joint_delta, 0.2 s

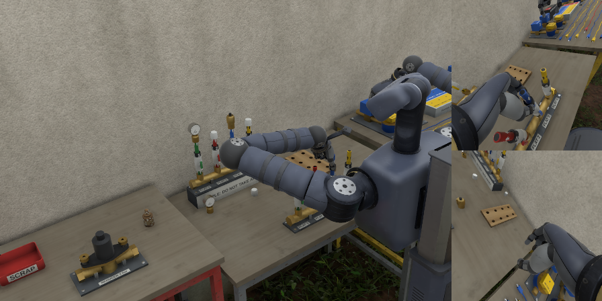R joints 95 81 -75 102 100 -72 -7, 502 -390 254, 0 1 -100, 87 49 0, 23, tips 15 21 124, 15 73 126, 6 43 74, -10 40 66, -22 39 59. L joints 107 33 -100 130 68 -51 80, 388 -40 187, -16 -26 -95, -82 57 -2, 10, tips 14 -29 124, 15 -63 125, 7 -45 63, -10 -43 56, -22 -42 51. Torso joints 595. Base. Camera -756 1034 1173, 75 -42 -50, -53 -85 -8

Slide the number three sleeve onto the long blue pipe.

R500500500500500500500499t500500500i500500500m500500499r500500500l500500500 L474500488505457502515490t501487496i502512496m500500500r500500500l500500500 B500500500
